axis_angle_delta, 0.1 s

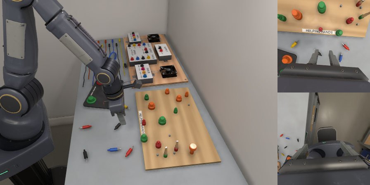R 304 54 324, 0 0 -100, 0 -100 0, 110. L 180 508 81, 5 13 -99, 93 -36 0, 35. Base. Camera 711 337 671, -70 32 -64, 44 90 -3

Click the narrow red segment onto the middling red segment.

right position: 0.0 0.0 0.0
left position: 5.2 3.1 -0.3; rotation: -0.07 0.05 -1.00 1.0
base: 0.0 0.0 0.0
